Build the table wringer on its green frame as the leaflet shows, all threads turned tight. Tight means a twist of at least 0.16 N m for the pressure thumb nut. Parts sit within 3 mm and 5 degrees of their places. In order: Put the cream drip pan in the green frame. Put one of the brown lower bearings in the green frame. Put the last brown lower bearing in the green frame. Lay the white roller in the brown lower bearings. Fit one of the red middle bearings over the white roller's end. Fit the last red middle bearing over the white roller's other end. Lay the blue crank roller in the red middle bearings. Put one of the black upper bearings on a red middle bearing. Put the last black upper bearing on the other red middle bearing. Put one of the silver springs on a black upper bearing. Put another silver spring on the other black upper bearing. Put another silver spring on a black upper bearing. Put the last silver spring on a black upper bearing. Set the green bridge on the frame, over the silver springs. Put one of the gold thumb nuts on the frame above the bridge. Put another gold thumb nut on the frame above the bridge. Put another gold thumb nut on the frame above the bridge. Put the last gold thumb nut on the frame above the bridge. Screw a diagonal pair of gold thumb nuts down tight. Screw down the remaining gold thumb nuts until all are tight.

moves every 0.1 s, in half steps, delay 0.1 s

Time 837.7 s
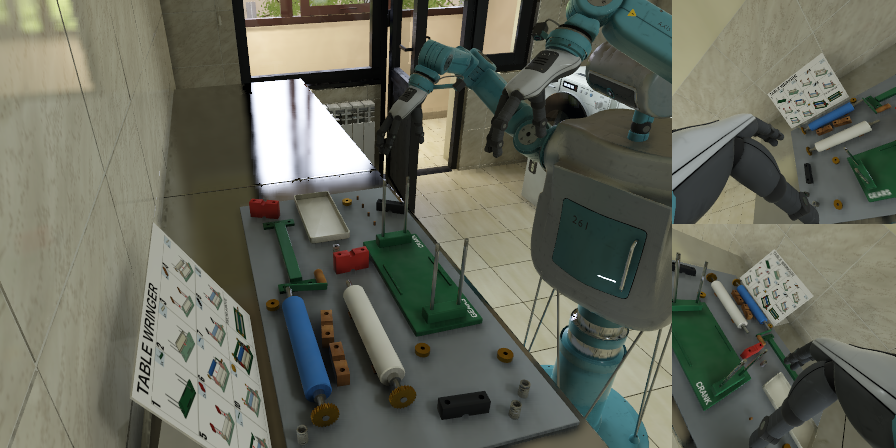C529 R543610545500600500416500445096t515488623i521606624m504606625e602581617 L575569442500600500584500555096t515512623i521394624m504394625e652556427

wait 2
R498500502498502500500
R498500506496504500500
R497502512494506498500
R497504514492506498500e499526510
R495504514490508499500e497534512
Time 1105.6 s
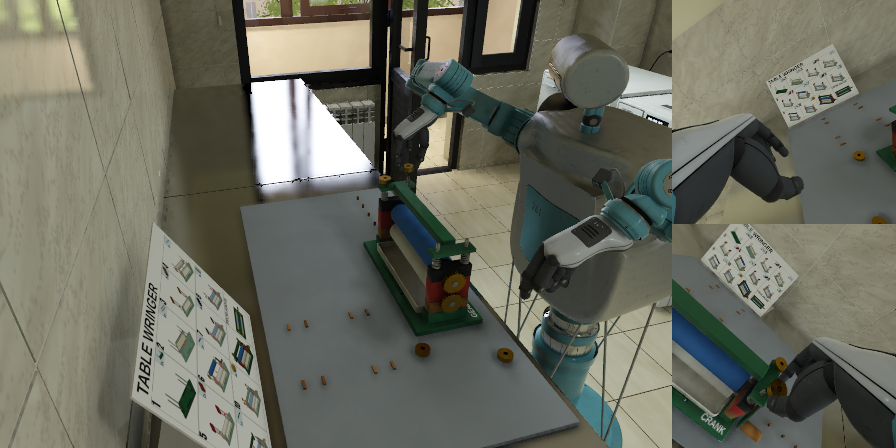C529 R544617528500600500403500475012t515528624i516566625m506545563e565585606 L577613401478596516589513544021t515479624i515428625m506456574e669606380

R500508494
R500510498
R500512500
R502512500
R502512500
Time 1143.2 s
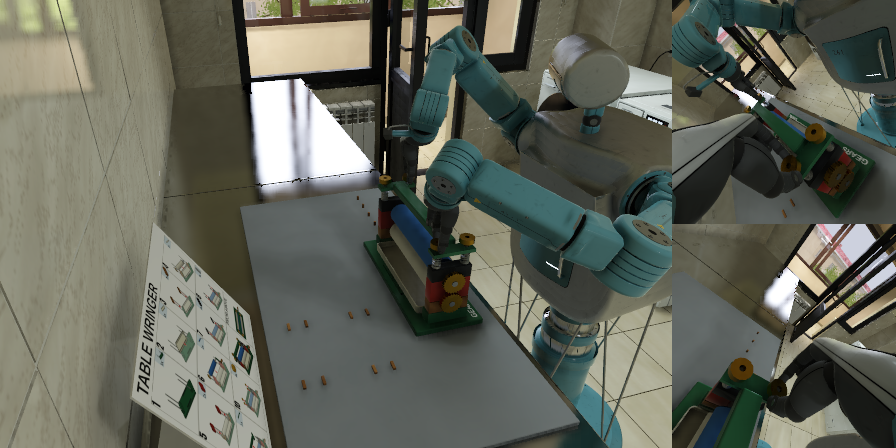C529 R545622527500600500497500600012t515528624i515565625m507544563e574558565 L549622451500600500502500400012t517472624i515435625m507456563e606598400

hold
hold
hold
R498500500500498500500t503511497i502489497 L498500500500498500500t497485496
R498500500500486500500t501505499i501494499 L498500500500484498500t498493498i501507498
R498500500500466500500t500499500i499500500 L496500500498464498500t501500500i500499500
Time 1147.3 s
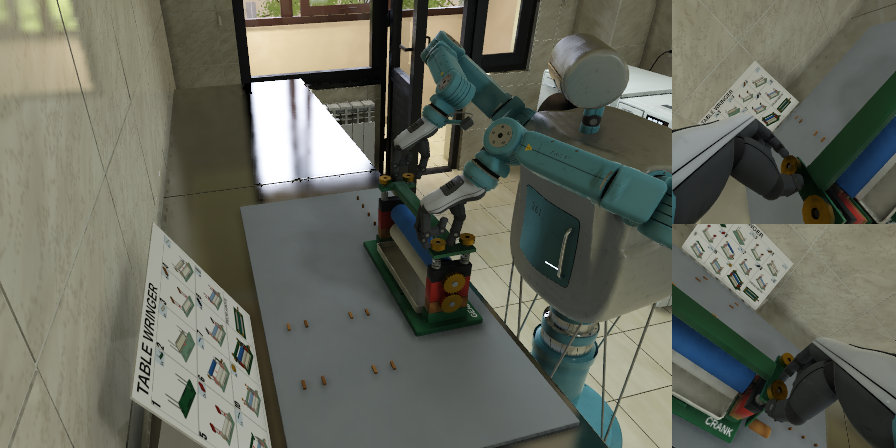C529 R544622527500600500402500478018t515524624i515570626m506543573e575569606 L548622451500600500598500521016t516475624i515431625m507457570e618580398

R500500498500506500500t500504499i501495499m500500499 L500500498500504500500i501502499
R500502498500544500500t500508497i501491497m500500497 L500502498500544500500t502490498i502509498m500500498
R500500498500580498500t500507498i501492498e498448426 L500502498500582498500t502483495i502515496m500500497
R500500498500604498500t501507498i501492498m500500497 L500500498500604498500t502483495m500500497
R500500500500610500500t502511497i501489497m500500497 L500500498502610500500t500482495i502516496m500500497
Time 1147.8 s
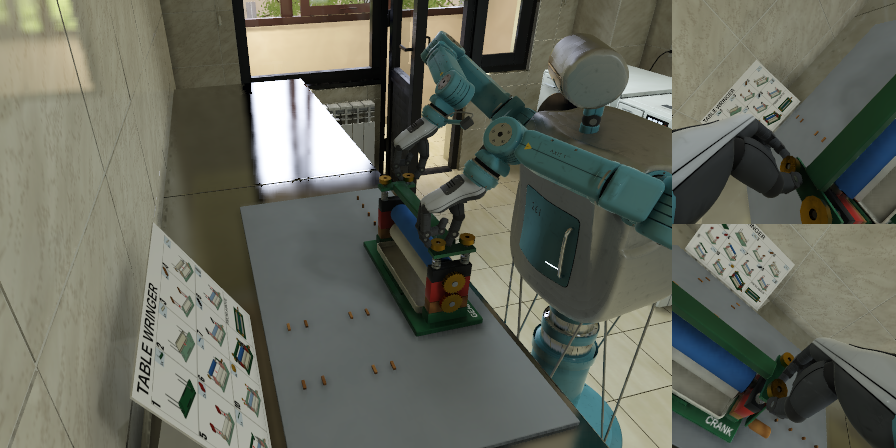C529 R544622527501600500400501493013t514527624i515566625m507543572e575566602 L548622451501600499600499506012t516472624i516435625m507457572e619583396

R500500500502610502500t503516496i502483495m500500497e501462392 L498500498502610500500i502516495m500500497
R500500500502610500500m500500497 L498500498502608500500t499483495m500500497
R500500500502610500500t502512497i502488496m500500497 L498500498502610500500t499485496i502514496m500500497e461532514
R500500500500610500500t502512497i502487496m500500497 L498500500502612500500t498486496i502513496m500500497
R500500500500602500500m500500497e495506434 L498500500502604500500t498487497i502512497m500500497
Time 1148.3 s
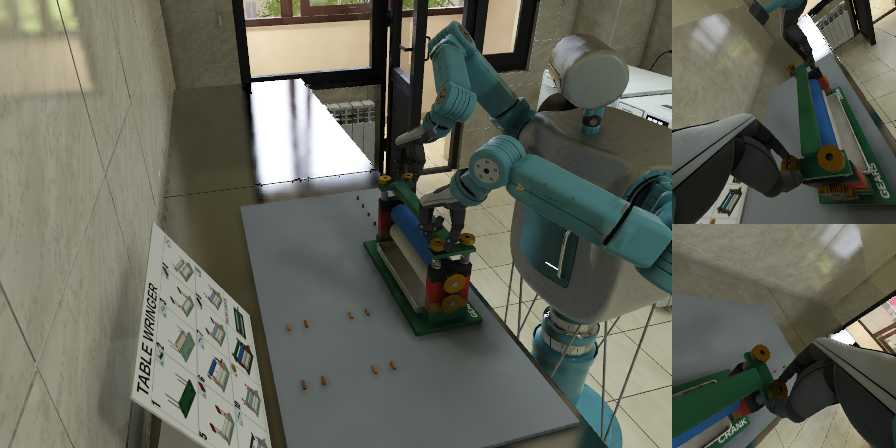C529 R544622527500600500441500581012t514528624i515565625m507544567e574557575 L549622451501600499559499420011t518472624i515435625m507457567e617594393

R500500500500576500500t502513497m500500497 L498500500502578500500t498488497i502511497m500500497
R500498498500548500500m500501498 L498500500500550500500t497488497i502510497m500499498
R500500498500522500500t503511497i502488497m500501498 L498500500500524500500t497489497
R500500498t502509498i501490498 Lm500499499
Ri501489497m500501499
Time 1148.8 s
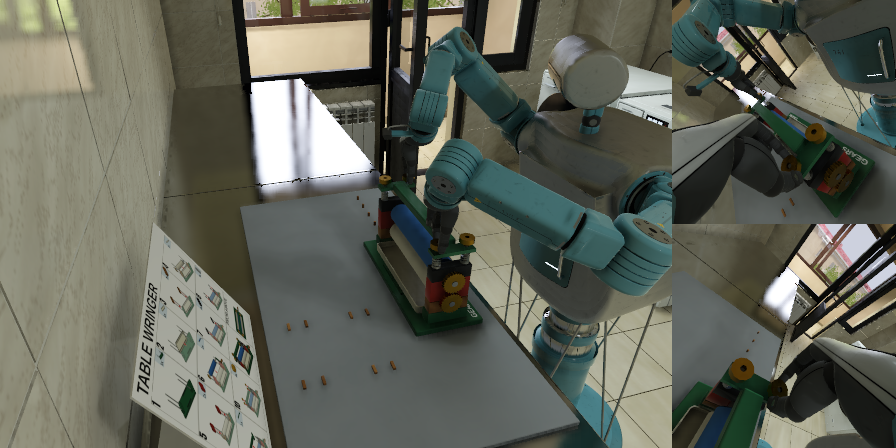C529 R544622527500600500498500600012t514528624i515565625m507544563e573559565 L549622450500600500502500400012t518472624i516435625m507456563e607598400

Rt502506499i501491498 Lt497486496i501513497
R500500500500494500500t501504499i501494499 L498500502500496500500t498491498i501508498
R500500500500480500500t500501500i500499500 L498500502500480500500t499498500i500502500e513494489
R498500500500458500500t499500500i500501500m500499500 L498500500500458500500t500501500i500499500
R500500500500426500500t499499500i500501500 L498500500498424500500t500501500i500498500
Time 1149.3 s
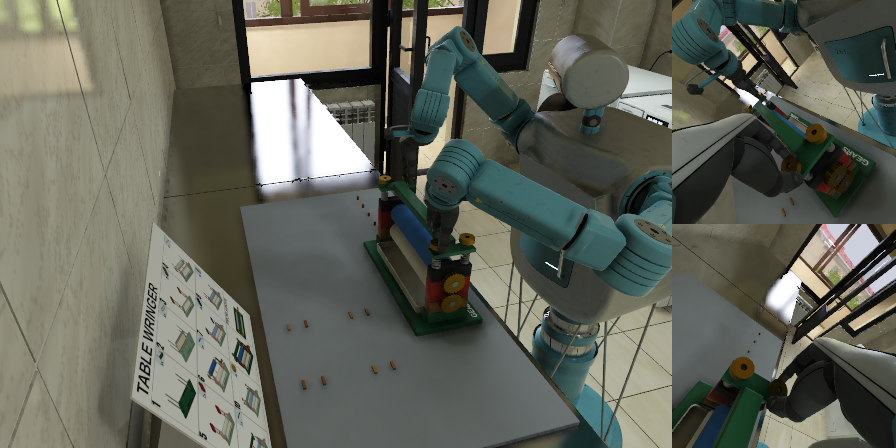C529 R544622527500600500492500600014t515527624i515567626m507545562e573559566 L549622451500600500508500400013t517473625i516434625m507455563e608597399

R500500500500400500500t500498500i501502500 L498500500500398500500t500501500i500498500e562474461
R500500500500392500500t500498500 L502500502502390500500t501502500i500498500
R500500502500392500500t500497500i500502500e506506588 L502498502502392500500
R500500502500392500500t500498500i500502500m500499504 L500500502500392500500t500502500i500499500m500501504
R500500500500392500500m500499506 L498500502500390500500t499501500m500501506
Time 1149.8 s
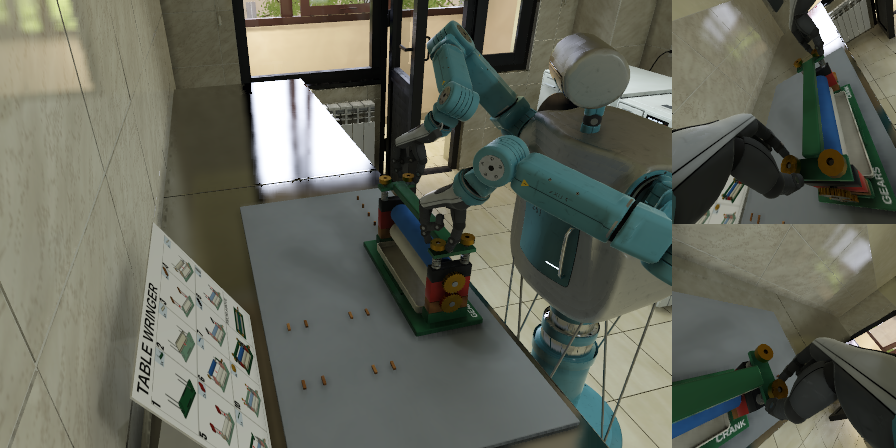C529 R544622527500600500420500559018t515524624i515570626m507544562e575558582 L549622450501600499580499440018t517476625i515431625m507455563e621591391

R500500500498390500500m500501507e502548610 L500500502502388502500i500499500m500500506e488446533
R500500502498394500500t500503500i500495500m499500508 L498498500502392502500t499496500i500502500m499500508
R500500502500418500500i500496499 L498498500500416502500t499496499i500502500
R498500500500450500500t501509499i501490498m500500502 L498500500500448500500t500491498i501508499m500500502
R500500498500490500500t500501500i500498500m500500502 L500502498500488500500t500499500i500503500m500500501
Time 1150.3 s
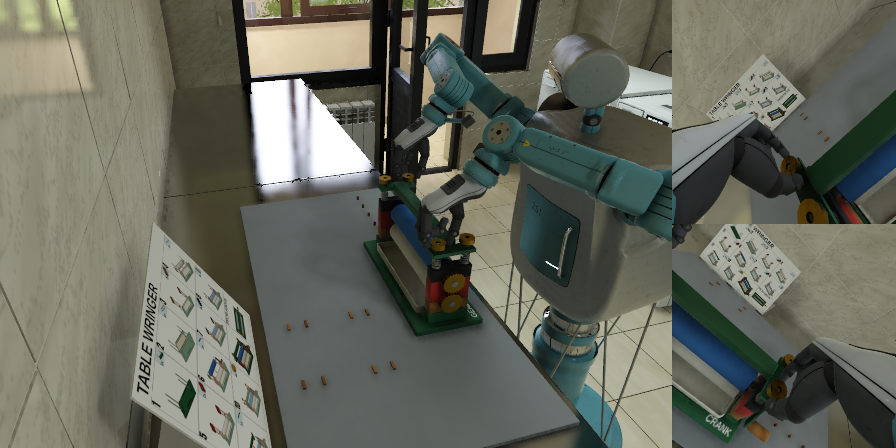C529 R544622527500600500404500471016t515525624i515568626m506543573e575570608 L548622451500600500596500528016t516475625i515431625m506457573e617579399

R500500498500526500500t500507498i500492498m500501500 L500500498500526500500t500493499i500505499
R500502498500566498500t501514496i502486496m500500497e501452440 L500500498500568498500t501486497i501511497m500500498e530530462
R500502498500598498500t502518495i503481494 L500502498500598498500t501480494i502516495m500500497
R500500500502610500500m500500497 L500500496502610500500m500500497
R500500500502610500500i502483495m500500497e500456390 L498500498502610500500t499482495i502516495m500500497
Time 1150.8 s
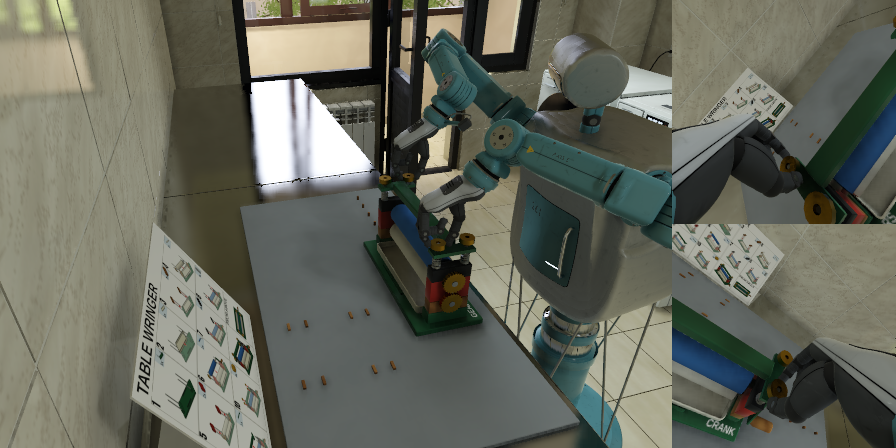C529 R544622527500600499400501506012t514527624i516565625m506544571e575564599 L549622451501600499600499494012t517472624i515434625m506456571e621583395

R500500500502612500500m500500497 L498500498502612502500t498483495m500500497e483556489
R500500500502614500500t504517495m500500497 L498500498502614502500m500500497
R500500498500614500500 L496500498502614500500t498484496i503514496m500500497
R500500498500610500500t504516496i501485495m500500497 L496500500502612500500t497486496i502513496m500500497
R500500498500586500500 L496500500502590500500m500500497
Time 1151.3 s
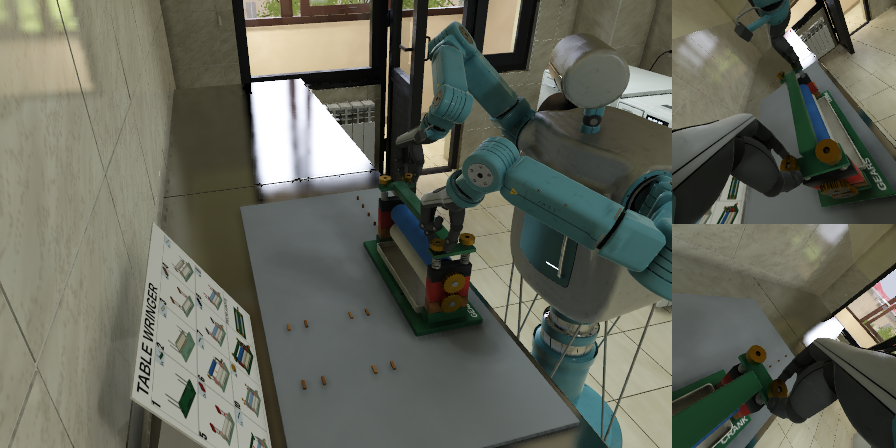C529 R544622527500600500453500588012t514528624i516565625m506544567e574558573 L549622451501600499548499412011t518472624i515434625m506456567e615596394

R500500498500554500500t503512497i501488496e498504470 L498500500502558500500t497489497i501509497
R500500500500514500500t501504499i501495499m500500501 L498498502500516500500t499496499i501503499m500500501
R498500500500476500500t499499500i501500500m500500502 L498498500500478502500t500501500i501500500
R500500500500436500500t499498500i501501500 L498500500500436502500t500501500i500499500e544488466
R500500500500406500500t499498500i501501500 L498500500500404500500t500501500i500498500
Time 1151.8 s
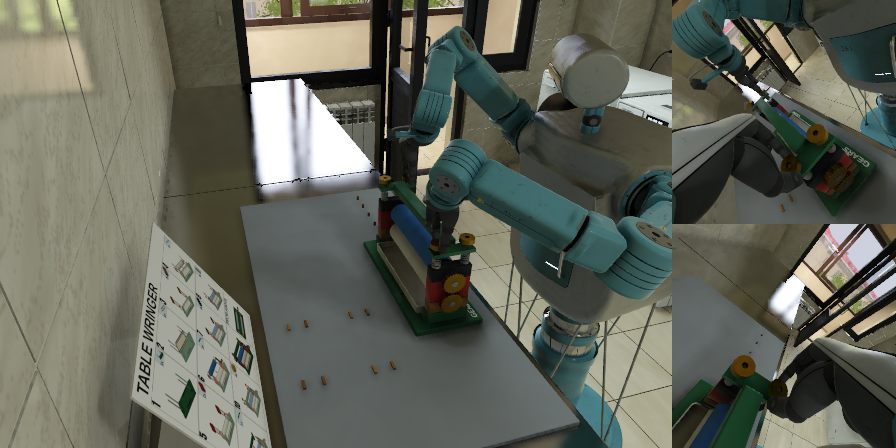C529 R544622527500600500486500599013t514527624i515567625m506544566e573559566 L549622450500600500513500401013t517473625i516434625m506456565e608598398

R500498500500392500500t500498500i501501500 L500500500500392500500t501502500i500498500
R500498500500390500500e506504588 L502498502502392500500i500498500e549466477
R500500500498392500500i500502500m500500501 L500498502502392500500t500503500m500500502
R500500502500392500500i499502500m500500504e503528604 L500500502502390500500t499502500m500500505
R500500502500390500500t501499500m500500505 L500500502500388500500t498501500m500500506
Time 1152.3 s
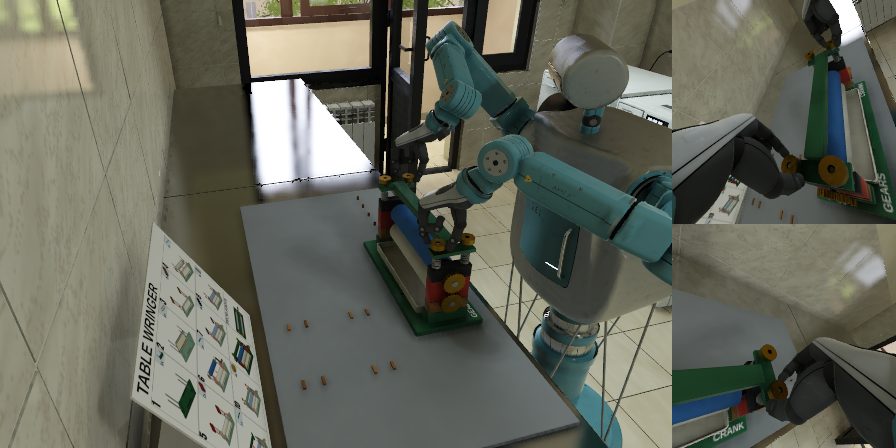C529 R544622527500600500412500548017t514524624i516569625m506544567e575559586 L548622450501600499588499452018t518476625i516430625m506456566e621591391

R500500500500390500500t501501500i499499500m500500506 L498500502500388502500t498498500m500500506
R498502502500410500500t501500500i500499500e504554584 L498498500500408502500t498495500i499503501
R498502502500438500500t501505499i500494499m500500502 L498498500500436502500t499495500
R500500498500478500500t501499500i500497500m500500501 L500500498500476500500i500505500
R500500498500516498500t500504499i500496499 L500500498500516500500t501496499i501503499e510502492
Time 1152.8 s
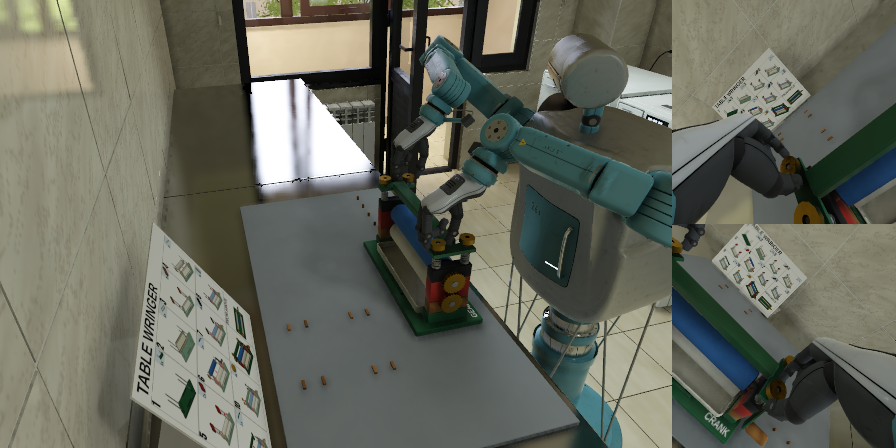C529 R544622527499600500406500465016t515524624i515568625m506543573e575571609 L548622451500600500594500535015t515475625i515431626m506457574e615580400

R500500498500556498500t500510498i501491498m500500498 L500502498502556498500t501497499i500503499
R500500500500590498500t501517496i502485496m500500497e498444418 L500502500502590498500
R500500498502608500500t502516496i502485495m500500497 L500502498500608500500t500496499i500503499
R500500498502610500500t503517496i502485495m500500497 L500500498500610502500t500490498i501510498m500500498
R500500500500610502500m500500497e501468396 L498500500502610500500t500484496i502517496m500500497
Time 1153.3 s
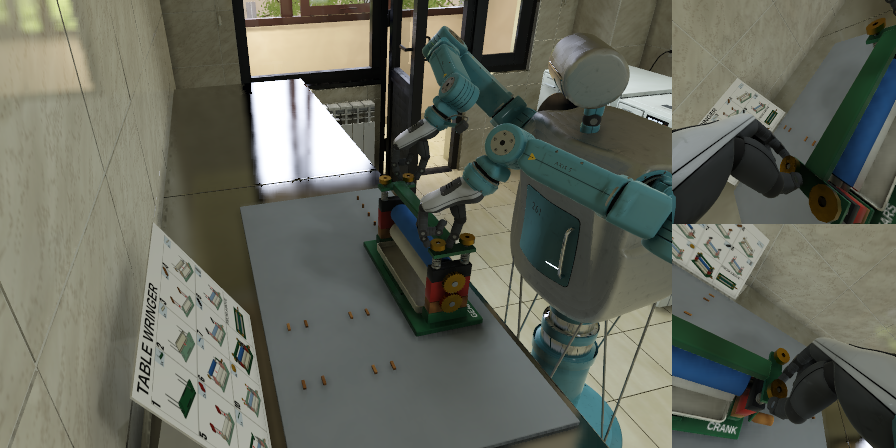C529 R544622527501600500402501520012t514527623i516565625m507543571e575562594 L549622451501600499598499480013t516473624i515433625m506457574e621587393

R500500500500608500500m500500497 L498500500502610500500t500482495i503519494m500500497e474538503
R500500500502610500500m500500497 L498500498502610500500i503516495m500500497
R500500500502612500500 L498500500500612500500t499486496i502513496m500500497
R500500500500596500500t504516495m500500497 L498498500502598500500t499489497i502510497m500500497e442512541
R498500500500568500500 L498498500502570500500t498491498i501508498m500500497
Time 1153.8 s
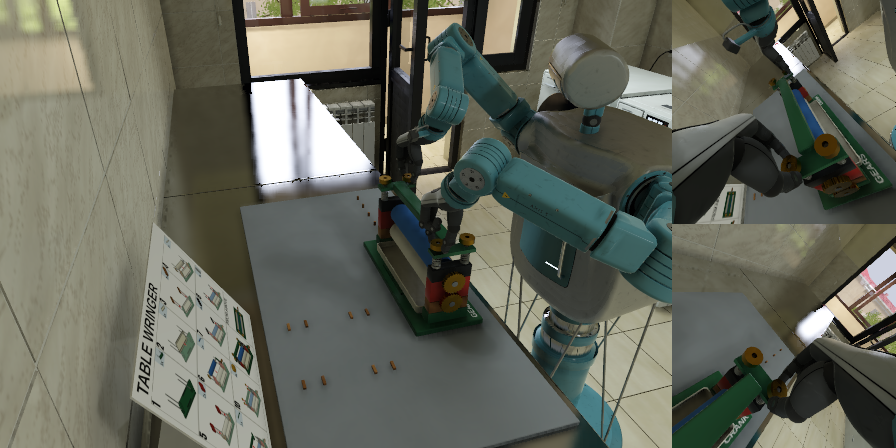C529 R544622527500600500465500594011t514528624i516565625m507544567e573558570 L548622451500600499536499407011t516472624i515435625m507456569e613597395

R500500500500538500500 L500498500500540500500t498492498i501507498m500500497
R500500498500516500500m500501498 L500500502500518500500m500500497
Lm500500497
Li501508498m500499498
R498500500 Lt498490498i501509498
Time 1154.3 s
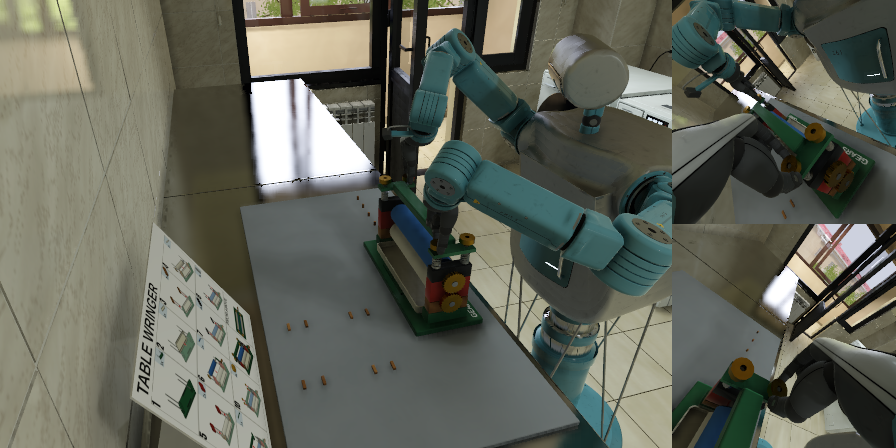C529 R544622527500600500498500600011t514529623i516566625m507544563e572560565 L549622451500600501502501400012t516473624i516434625m507456565e606598400

R498500500500490500500t502508498i501492498 L498498500498490500500t499495499i500505499
R498500500500476500500t501500500i501500500e508490508 L498498500498474500500t501500500i500499500m500501501
R500500500500448500500t500499500i500501500 L498500500500448498500t500501500
R498500500500416500500t500499500i500501500 L500500500500416498500t500502500i500498500
R500500500500396500500t499499500i500501500 L502500500500394500500t500502500i500498500e562478461
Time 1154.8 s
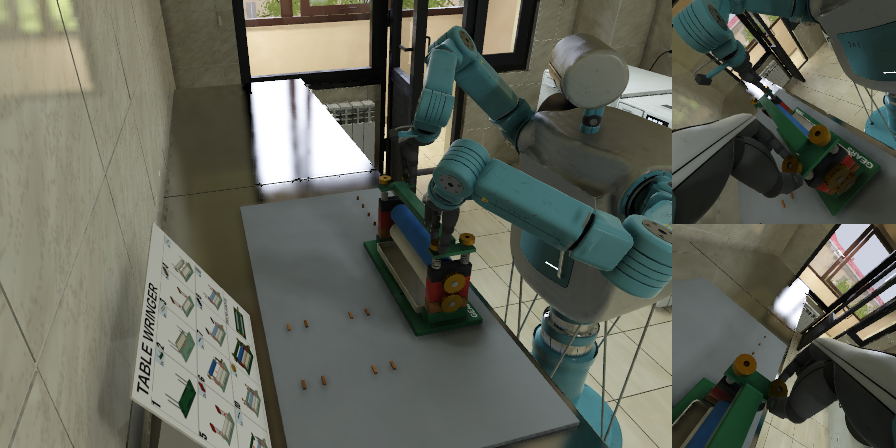C529 R544622527500600500479500598014t515527624i516568625m507545563e573558568 L548622451500600500521500402014t516474625i515433625m507456564e610597397

R502500502500390500500t499499500 L502500502500390502500t500503500i500497500
R502500502500392500500e507508592 L502498502500392500500
R500500500498392500500t500499500m500499503 L500500502502392500500m500500503
R500500500498392500500t500498500i500501500m500499505 L498500500502390500500m500500506e501450518
R500500502500390500500 L498500500500388500500m500500506
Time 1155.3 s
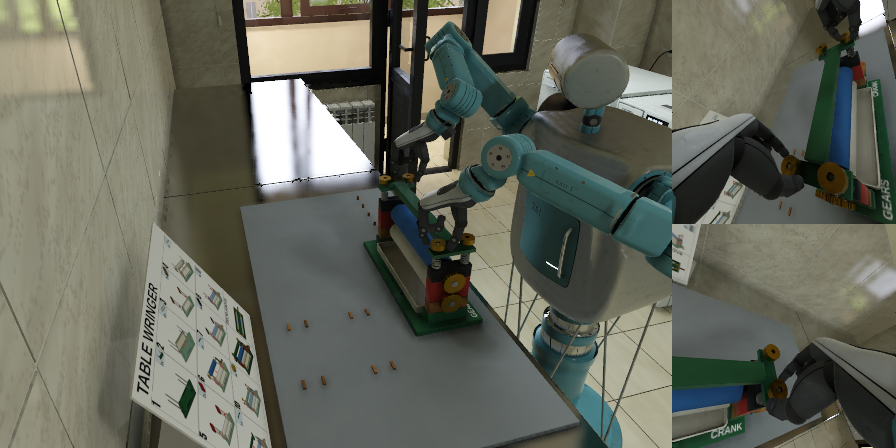C529 R544622527500600500407500537016t514525624i516569625m507544564e574560589 L549622451501600499593499462019t516477625i515430625m507457565e621589392

R500500502500398500500t501503501i500497501m500500509 L498498502500398502500t499494500i499504500m500500507
R498500502500426500500e505546568 L498498500500424502500i499505500e472460541
R498500500500462500500t501501500i500499500 L500500498500460500500t499497500i500502500
R500500498500502500500t500506498i500494498m499500500 L502500498500500500500t500493498i501506498m499499499
R500502498500540500500t500512496i501488496m500500497 L500502500500538500500t500497499i500502500m499499500
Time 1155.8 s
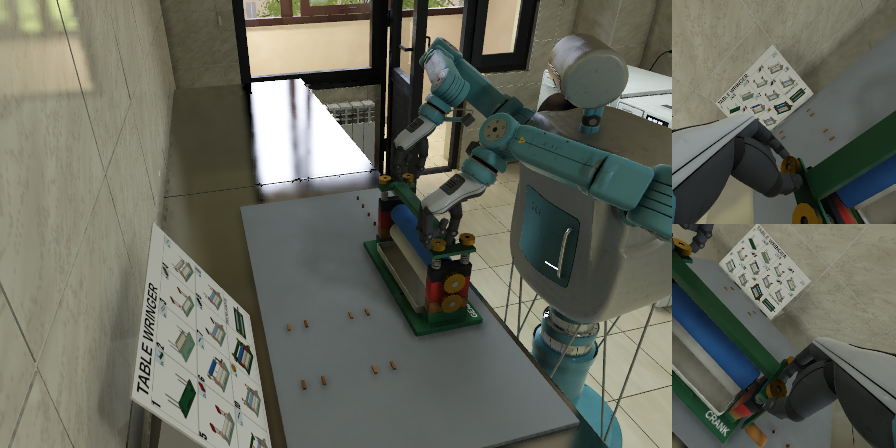C529 R544622527500600500407500464015t516525625i515568626m507543574e575572609 L548622451500600500593500536014t515474625i515433626m507457574e616578401

R500500498500578498500t501518495i502483495e496450430 L500502500500578498500t500496499i500503500
R500500498500602498500m500500497 L500500498502602498500t500490498i501509498m500500499
R500498498500610500500t503517495m500500497e499448392 L500500496502610500500t501485496i502516495m500500497
R500498500502610502500m500500497 L498500498502610502500i502515496
R500498500502610500500m500500497 L498500498502610502500t500488497i502512497m500500497
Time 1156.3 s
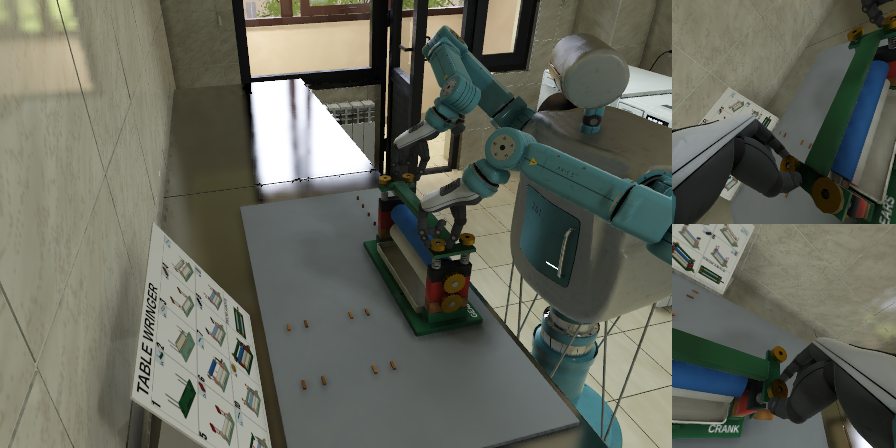C529 R544623527501600499405501531012t513528624i515565625m506544570e574561591 L549622451501600500595499469012t516472624i515434625m506456572e621588392

R498500500502610500500m500500497e497486406 L498498498502610500500t499489497i502511497m500500497
R498500500500610500500 L498500500500612500500t499490497i502510497m500500497
R500498500500606500500t505517495m500500497 L498500500502608500500t498491498i501509498m500500497e436518541
R500500498500580500500 L498498500502582500500t498492498m500500497
R498500498502546500500t503512497i501489497 L498498502502548500500t499494499i501507499
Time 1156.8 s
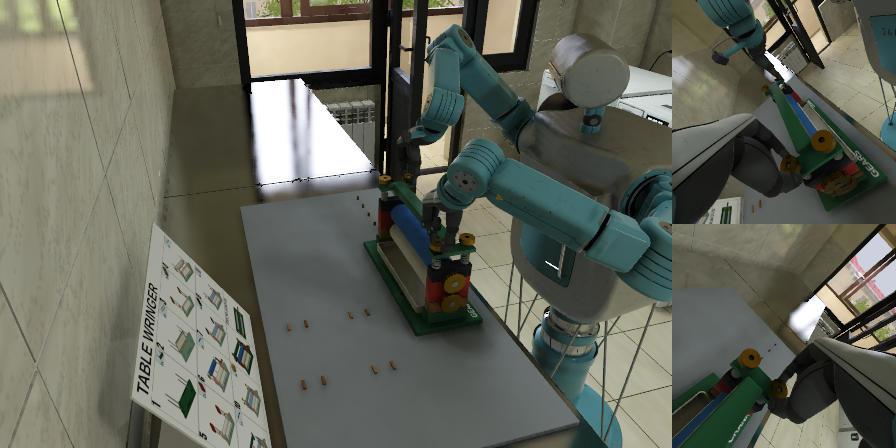C529 R544623527500600500475500597012t513528624i515565625m507544566e573559569 L549623450500600499526499403012t516472624i515434625m506456568e611596396

R500498500500506500500t501503499i501497499m500500501 L498498502500508500500t499498499i500502499m500500501
R498498500500468500500t499499500i500501500m500500502 L498500500500470500500t500500499i500499500m500500502
R500500500500428500500t499498500e512486537 L498500500500430500500t500501500i500498500
R500500500498402500500t499498500i500501500 L500498500500402500500t500501500i500498500e564476459
R502500500498392500500i500501500 L502498502500392500500t500502500i500497500
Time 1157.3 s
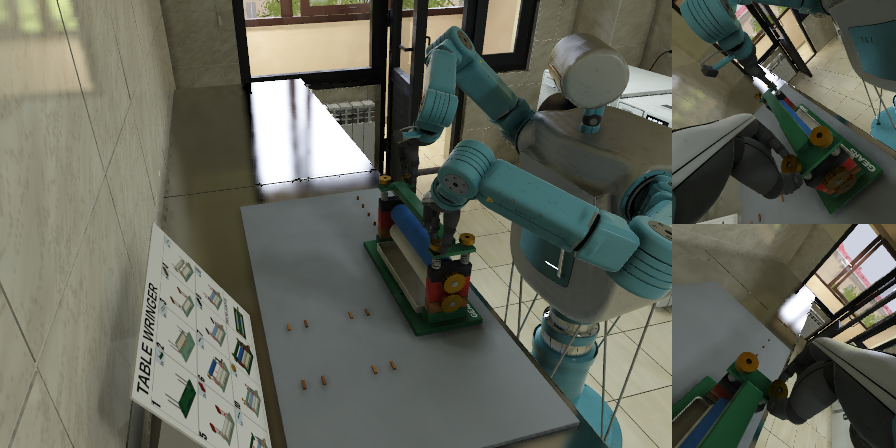C529 R544623527500600500469500595015t514526624i515568625m507544566e573559569 L548623450500600499531499405015t516474624i515433626m506456568e612596396

R500498502500390500500t500499500 L502498502500390502500
R498500500500392500500 L500500502502392500500
R500500500500392500500t501499500i500501500m500500503e503530602 L500500500502392500500t500501500m500500502e509452514
R500500502500390500500 L498500500500388500500m500500505
R500500502500392500500t502501501i500498500m500500507 L498498502500390502500t499498500i500503500m500500506
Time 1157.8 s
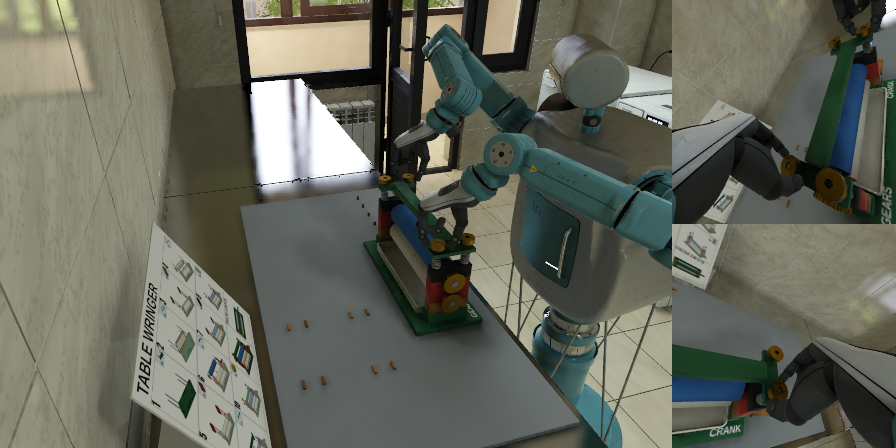C529 R544623527500600500403500525017t513524624i515569625m507544567e574562593 L549623450501600500596499474018t516476624i515430626m506456568e622586393

R500502502498414500500t501503501i500496500e506554582 L498498502500412502500t499499500i500502500
R498500500498446500500t501504500 L498500498500444500500t500493499i501507498m500500501
R500500498500486500500i501497499 L500500498500484500500t500497500i500503500m500500501e497486510
R500500498500524500500t501510497i502491497m500500498 L500502498500522500500t500496499i500505499m500501500
R500500498500564498500t501517495i502484495m500500497 L500502498500564500500t501490498i501510498m500500497
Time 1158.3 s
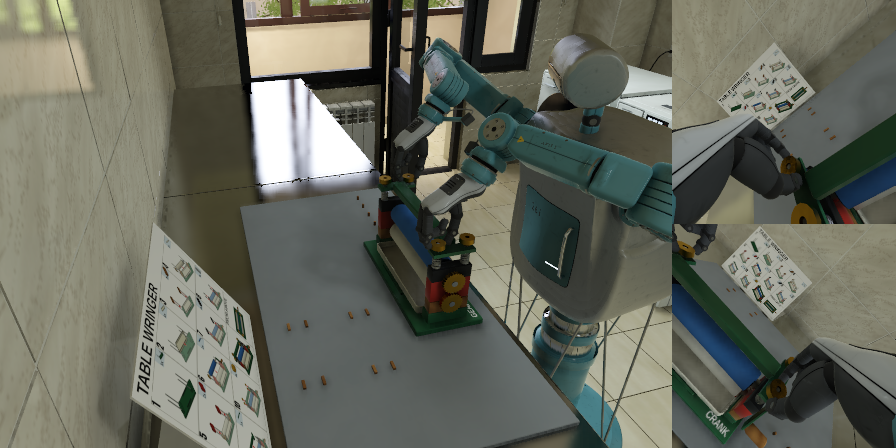C529 R544623527500600500407500464015t515525625i515567625m507543574e575572609 L548622451500600500593500536014t515474624i516433625m506456574e616577401

R500500498500596498500t502517495i502484495m500500497e497442410 L500502498500596498500t501483495i502517494m500500497
R500500498502610500500t503517496m500500497 L502500498502608500500i502516495m500500497
R500500500502612500500t505517496i502485496m500500497 L500500498502610500500t500483495i502517495m500500497
R500500500502612500500m500500497e499468394 L498500498500612500500m500500497
R500500498502614500500m500500497 L498500498502612500500m500500497e464552506
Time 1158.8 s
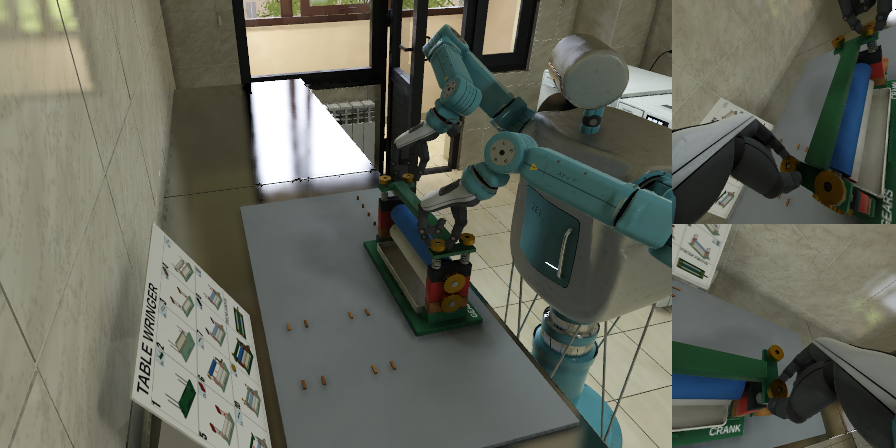C529 R544623527501600499409501542012t513527624i516565624m507544569e574561588 L549622451501600499591499458011t517472624i515435625m506456570e622589392

R498500498502614500500 L498500498502614500500m500500497
R498500498502612500500t504516495m500500497 L498500498502614500500t499485496i503516495m500500497
R500500500500590500500t504514496i502486496m500500497 L498500500502592500500
R498500500500562500500 L498500500502562500500t498486496i503515495m500500497
R500500500500532500500t504513496m500501498 L498500500500532500500t497487496m500499498
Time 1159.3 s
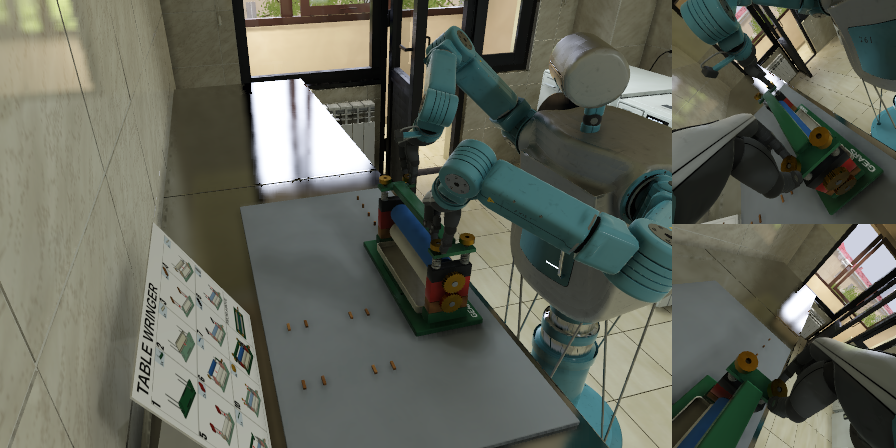C529 R544623527500600500484500599012t514528624i515566625m507544565e572559568 L549622451500600500516500401011t517472624i516435625m507456565e609598398

Lm500499498
R498500498500502500500t504512497i501488497 Lt498485496i502516495m500499499
Rt504508498i501492498
Rt503505499i501495499 Lt498486496i501514496
R500500500500486500500t501502500i501498500 L498500500500486500500t499494499i500506499e510494492
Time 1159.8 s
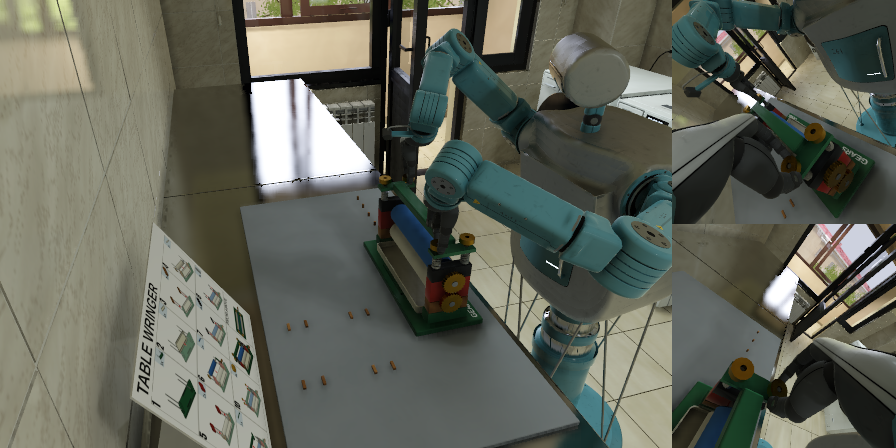C529 R544623527500600500498500600012t515528624i515566625m507545563e571560566 L549622451500600500502500400012t516472624i516435625m507455563e606599400

R500500500500468500500t499500500i500499500e509492512 L498500500500468500500t500501500i500499500
R498500500500438500500t499499500i500500499 L498500500500438498500t500501500
R498500500500408500500t498498500i500501500 L498500500500408498500t500502500i500498500
R500500500500392500500t499498500i500501500 L500500500500392500500i500498500e562474463
R502500500500392500500i500501500e508500584 L502498502500390502500t501501500
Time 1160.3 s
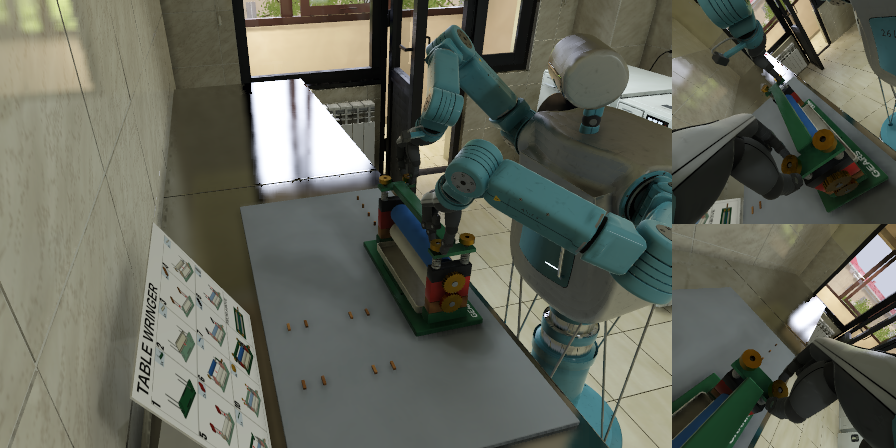C529 R544623527500600500456500590016t515525624i515568625m507545563e573559572 L548623450501600499543499410016t516475624i516432625m507455563e614597394

R502500502500392500500t500499500i500501500m500500502 L502498502500392500500
R500500502500392500500t500499500i500501500m500499506 L500500502502392500500t500501500i500499500m500501505
R498500500500392500500t500499500i500501500e501544608 L498500500502390500500t499501500i499498500m500501506
R500500500500390500500t501500500m499499509 L498500500500388500500t499500500i499500500m500501510e474446539
R500500500500406500500 L498498500500404502500t499498500i499502500
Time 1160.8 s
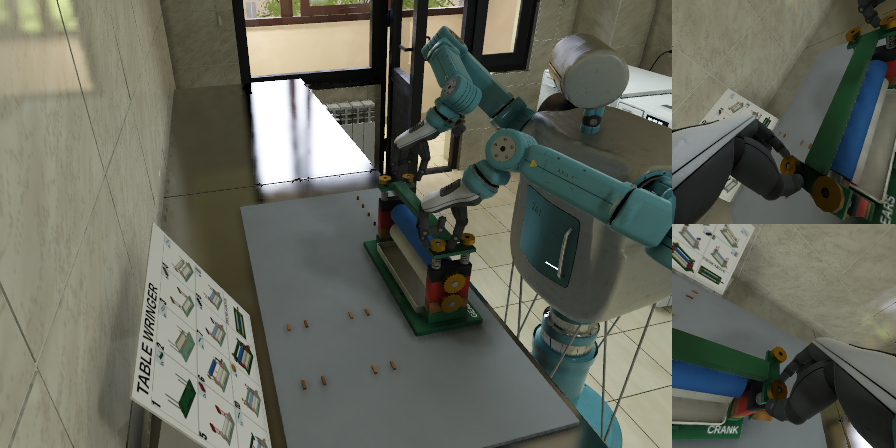C529 R544623527500600500401500512017t515524624i515569625m507544568e574564597 L549623451501600500599499487018t516476624i516431625m507456567e620586393

R500500502500434500500t501505499i501495499m500500504 L498498502500432502500t499495499i500505499
R500500500500474500500t500502500i500498500 L500500500500472500500t500498500i500502500
R500500500500512500500t500499500i500496500 L500502498500510500500t500498500i500503500
R500502498500552498500t500503500e500462456 L500502498500552500500t501491498i501509498m500500498
R500502498500588498500t501511498i501491498m500500498 L500502498500588498500t501484496i502516495m500500497
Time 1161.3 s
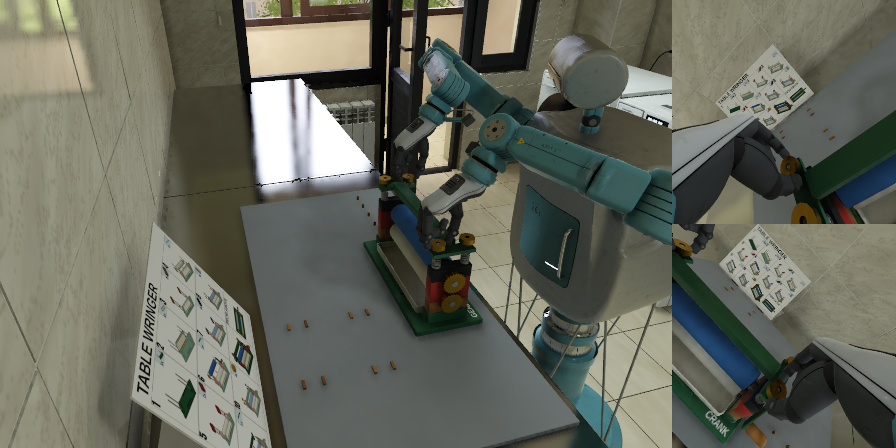C529 R544622527499600500405500468016t515525624i516568625m507543574e574572609 L548622451500600500595500532015t515475624i515433625m507457574e616580400

R500500498500608500500t501517495i502485495m500500497 L502500498502606498500t501483495i502516495m500500497e532548458
R500500500500610500500i502485495m500500497 L500500498502610500500t501483495i503516495m500500497
R500500500500610500500t503517495i502484495m500500497e501462394 L500498498502610502500t500484496m500500497
R500498500502610500500m500500497 L498498498502610502500m500500497
R500498500502610500500m500500497 L498500500502610500500m500500497
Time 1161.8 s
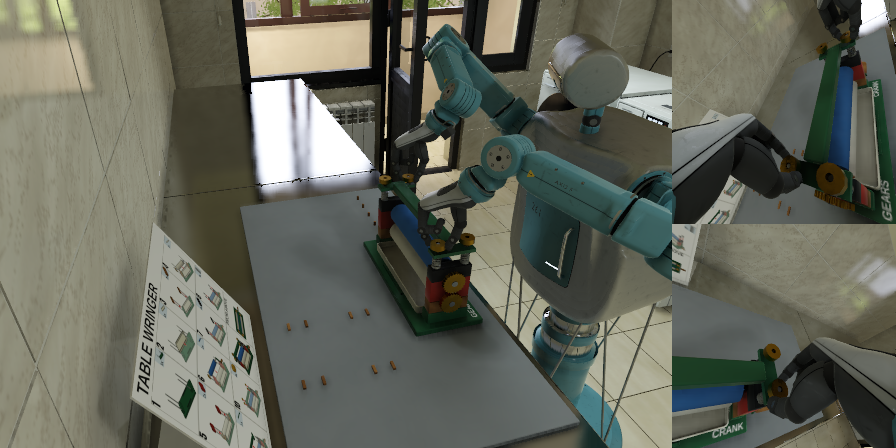C529 R544623527501600499416501555011t514528623i516565625m507543570e573560584 L549623451501600499584499446011t517472624i516435625m507456569e621592391

R498500500502610500500t503516496m500500497 L498500500500612500500e442524533
R498498500500598500500 L498498500500600500500t499484495m500500497
R500498500500572500500m500500497 L498498500502574500500
R500498500500534500500t502509498i501491498m500500499 L498500502502536500500t499491498i501509498m500500499
R500500500500494502500t500501500i500499500m500500501 L498500502500496500500t500499500i500501500m500500501
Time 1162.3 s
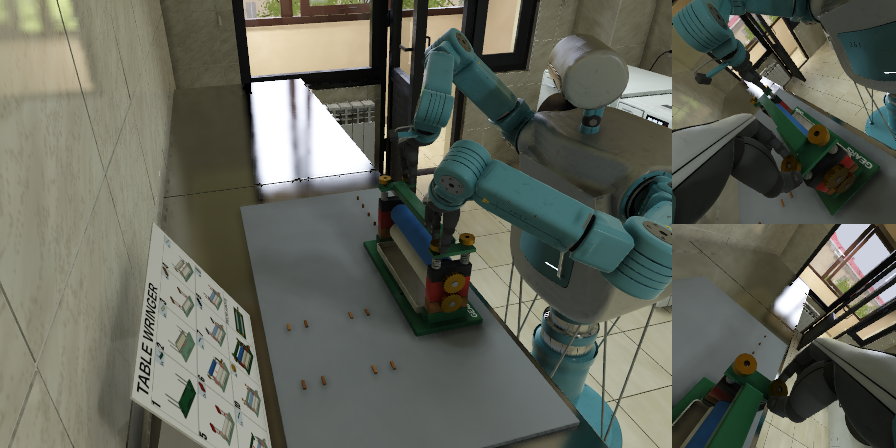C529 R544623527500600500490500600011t515528624i516565625m507543566e571560567 L548623450500600500511500401011t517472624i516435625m507456565e608598399

R500500500500456502500t500499500i500501500e509488518 L500498500500458500500t500501500i500499500m500500502e529490479
R500500500500418500500t500498500i500501500 L500500500500420498500t500501500i500498500
R500500500500396500500t499498500i500501500 L500500500500396498500t500501500i500498500
R500500500500390500500e508498580 L500500502500390500500t500501500e557468471
R500498500500392500500t500500499 L500498502500390502500
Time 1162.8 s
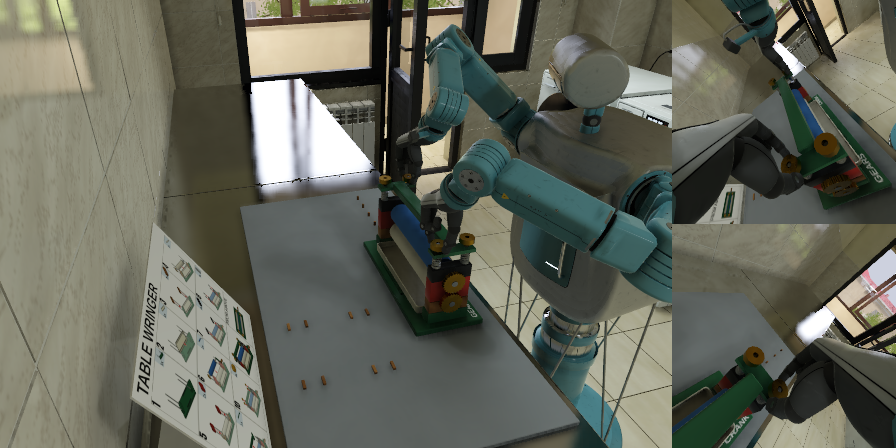C529 R544623527500600500446500584015t515525624i516568625m507543567e573559575 L548623450501600499554499416016t517475624i516431625m507456566e616595393

R500498500500392500500t500499500m500500502 L502498502502392500500t500502500m500500501
R500500502500392500500i500501500m500500504 L500500502502392500500t499501500m500500503
R500502502500390500500e506552610 L498500500500388500500t499501500i499499500e480446533
R500500502500396500500t500503500i499497500m499500506 L498498500500394502500t498496500m499500507
R500500502500422500500t501504499i500496499m499500504 L498498500500420502500t499496499i499503499m499500505
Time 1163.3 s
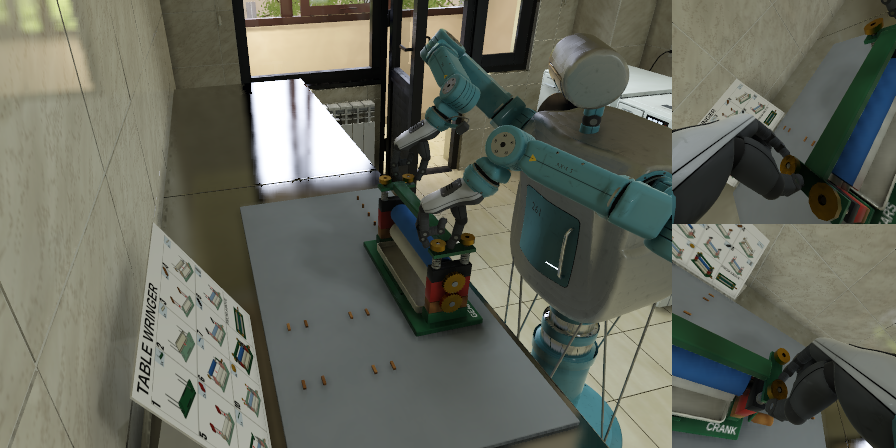C529 R544623527500600500400500499017t515524624i516569625m507543570e574566600 L549623451501600500600499500017t516476624i516431625m507456569e620584395

R498500500500458500500t501500500i499500500 L500500500500456500500t499500500i499500500m500500504
R500500498500498500500t500501500i500498500 L500500498500496500500t500499500i500501500
R500500498500536498500t500509498i501491498m500501498e501472472 L500500498500534500500t501492499i501507499m500500499e517510481
R500502498500574498500t501514497i502486496m500500497 L500502500500574498500t502485496i502514496m500500497
R500502498500602500500m500500497 L500502498502602498500t502482495i502516495
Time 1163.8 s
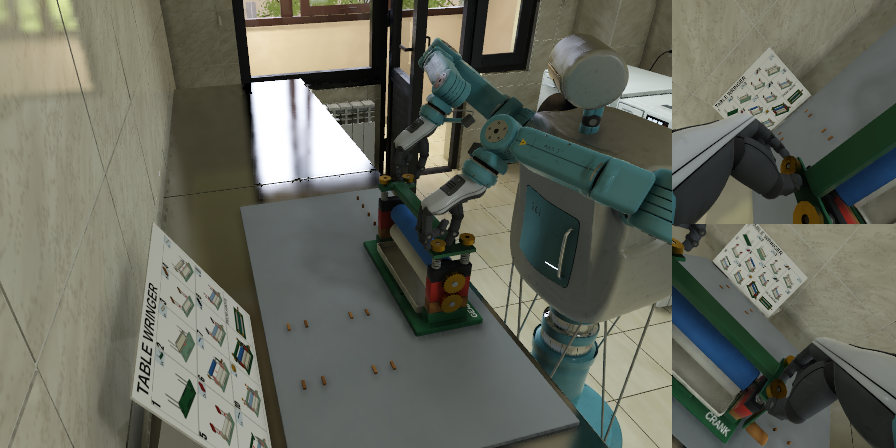C529 R544623527500600500403500474013t515526624i515566625m506543573e574571607 L548622451500600500597500526014t515474624i516433625m506457574e617580399

R500500498500610500500t502513497i501487497m500500497e499446392 L500502498502610500500t501484495m500500497
R500500498500610500500t503515496i502486496m500500497 L498500498502610502500t500483495i502516495m500500497
R500500500502610500500t504516495i502484495m500500497 L498500498500608500500m500500497e486536497
R500500500502610500500t505517496i503483495m500500497 L498500498500610500500t499483495m500500497
R500500500502612500500m500500497e500492412 L498500500502612500500
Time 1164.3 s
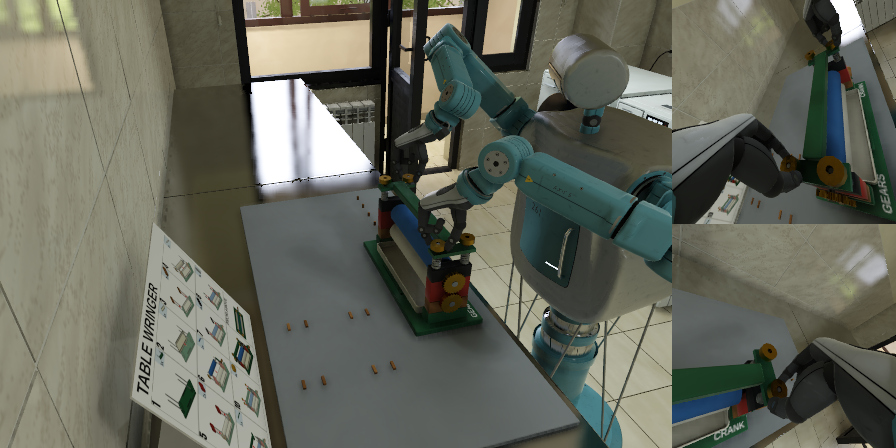C529 R544623527500600499417501556011t513528624i515565625m506543569e573559582 L549623451501600500583499444011t517472624i515435624m506457569e620592391

R498500498502608500500e510490419 L498500500502608500500m500500497
R498500498500584500500i502484495m500500497 L498500500502584500500
R498500498500554500500t503514496i501486496m500501498 L498500502500556500500t498483495m500500497
R498502500500526500500t504511497i501488496 L498500502500528500500
Rt504509498i501490497m500501499
